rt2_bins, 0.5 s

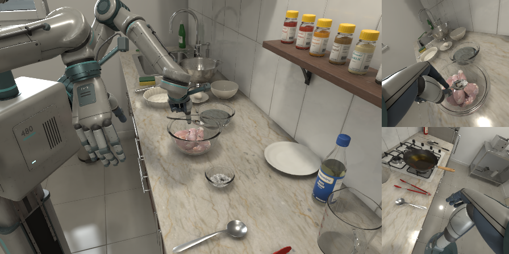R 414 -45 1228, 14 36 -92, 42 -87 -27, 93, tips 15 -10 122, 21 103 119, 4 105 123, -13 105 119, -28 101 98. L 432 331 1070, 16 8 -98, 45 -89 0, 0, tips 16 -41 123, 17 -57 121, 7 -34 71, -8 -29 64, -17 -31 57. Camera 713 -445 1545, -28 80 -52, 94 33 0

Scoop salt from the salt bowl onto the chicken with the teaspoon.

0 128 128 128 128 128 128 0 128 128 128 128 128 128 128 128 128 128 128 128 128 128 128 124 146 129 116 194 114 255 128 128 128 128 128 128 128 128 128 128 128 128 128 128 128
